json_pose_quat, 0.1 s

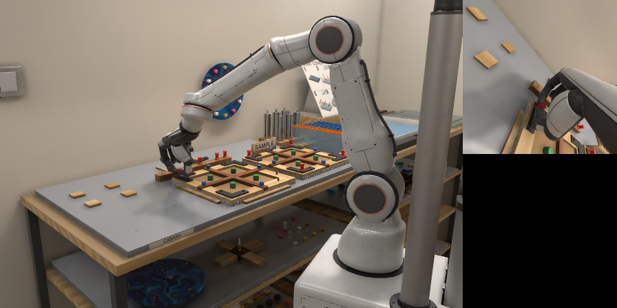R 678 -82 886, 1 -27 -96, 95 -29 10, 0, tips 24 51 153, 28 78 156, 9 64 89, -14 61 79, -31 59 72. Base. Camera -116 979 1312, 48 -84 -26, -87 -49 -1
{"arm": {"position": [0.678, -0.082, 0.886], "rotation": [0.115, 0.800, 0.584, -0.075], "gripper": 0.000, "thumb": [0.024, 0.051, 0.153], "index": [0.028, 0.078, 0.156], "middle": [0.009, 0.064, 0.089], "ring": [-0.014, 0.061, 0.079], "little": [-0.031, 0.059, 0.072]}, "base": [0.000, 0.000, 0.000]}

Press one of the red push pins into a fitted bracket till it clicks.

{"arm": {"position": [0.677, -0.082, 0.883], "rotation": [0.113, 0.800, 0.584, -0.079], "thumb": [0.027, 0.065, 0.148], "index": [0.029, 0.064, 0.149], "ring": [-0.015, 0.061, 0.079], "little": [-0.030, 0.059, 0.072]}}
